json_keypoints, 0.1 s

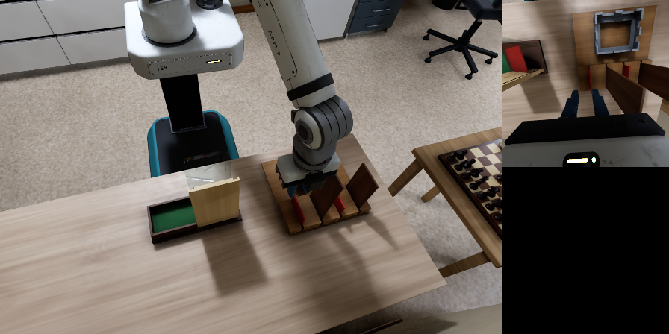R 661 209 151, 0 3 -100, -4 100 3, 26. Base. Camera 919 1 709, -51 18 -84, 26 97 5
{"arm": {"points": [661.8, 205.6, 270.5, 662.2, 186.3, 149.9, 660.4, 231.8, 151.2]}, "base": [0.0, 0.0, 0.000]}

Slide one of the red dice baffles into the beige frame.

{"arm": {"points": [668.1, 214.7, 245.1, 669.0, 196.3, 124.4, 667.2, 241.8, 126.0]}, "base": [0.1, 0.0, 0.000]}
